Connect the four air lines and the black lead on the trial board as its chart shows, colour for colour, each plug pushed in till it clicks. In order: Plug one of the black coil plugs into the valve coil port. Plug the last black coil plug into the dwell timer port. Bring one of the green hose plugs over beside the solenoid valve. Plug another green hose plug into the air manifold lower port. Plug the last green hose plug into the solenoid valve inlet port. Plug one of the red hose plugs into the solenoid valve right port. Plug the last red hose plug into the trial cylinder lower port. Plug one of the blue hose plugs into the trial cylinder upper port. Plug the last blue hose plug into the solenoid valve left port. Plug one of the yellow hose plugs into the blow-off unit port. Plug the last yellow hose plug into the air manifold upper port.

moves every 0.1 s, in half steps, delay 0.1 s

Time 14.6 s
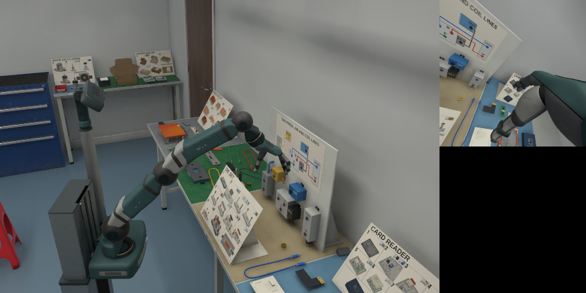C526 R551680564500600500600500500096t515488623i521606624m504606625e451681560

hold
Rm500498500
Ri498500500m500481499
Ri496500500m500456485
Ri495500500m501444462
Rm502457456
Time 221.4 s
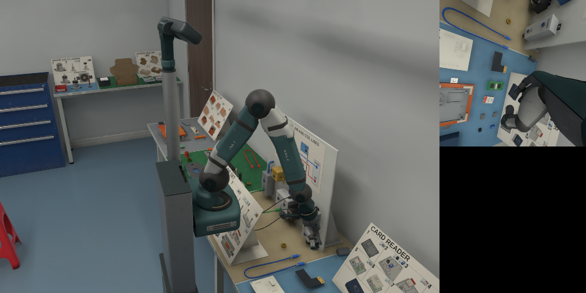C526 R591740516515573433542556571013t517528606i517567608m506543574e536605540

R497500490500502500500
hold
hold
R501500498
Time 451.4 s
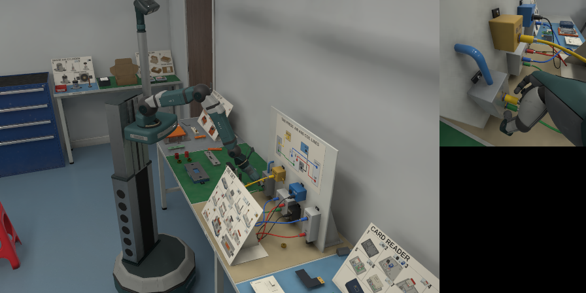C526 R559775698547578541535527410042t515513617i514595621m506544569e478653717

Rt501491505m500499504
Rm500500503
Rt500498500i500499500m500500503
Rt499499500m500500503
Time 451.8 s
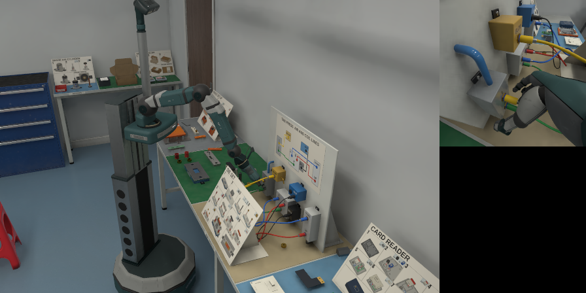C526 R559775698547578541535527410053t516501625i515594625m506544573e478653717

R498500499
R490488493499500502500m500500503
R478474486t499500500
R463454483496500502500m500500499
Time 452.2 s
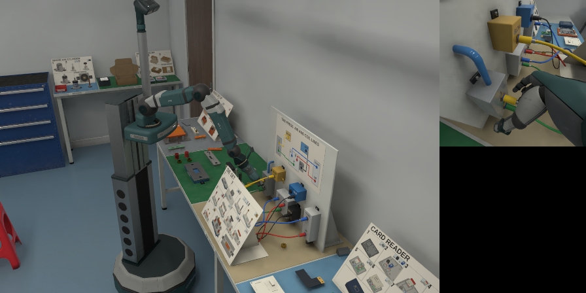C526 R557773696547578541534526410053t516500625i515593625m506543576e476650716

R452438485494500501500
R448428497496498499500
R446424510494496498500
R447422518495496496500
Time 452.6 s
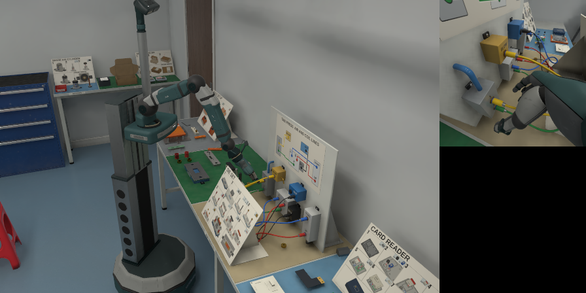C526 R547760694547580538535523409053t515500625i515593625m506543575e468634717

R448422524495496496500
R447422528495496496500
R446424530495496496500
R448424531495494496500
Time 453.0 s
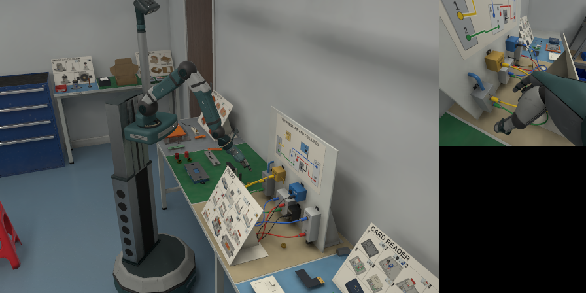C526 R535743699549580536538518409053t515500625i515593625m506543574e456618722

R446424533495494496500
R449428532495496496500
R453434530497496498500
R462448524497496498500
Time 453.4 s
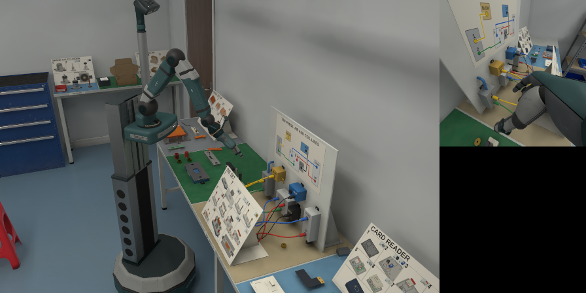C526 R523727705550579535542513410053t515500625i515593625m506543574e440606729

R473462520
R486478512498498499500
hold
hold
